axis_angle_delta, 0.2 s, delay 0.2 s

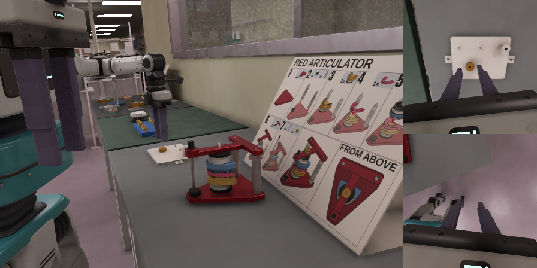R 345 -275 1138, 0 0 -100, -3 -100 0, 43. L 294 404 965, 0 0 -100, 59 -81 0, 40. Base. Camera 557 -610 1238, -11 96 -25, 99 10 -7

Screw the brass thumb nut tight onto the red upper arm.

right position: 0.0 0.0 0.0; rotation: -0.23 -0.97 0.06 0.1
left position: 0.0 -0.1 -3.1
base: 0.0 0.0 0.0
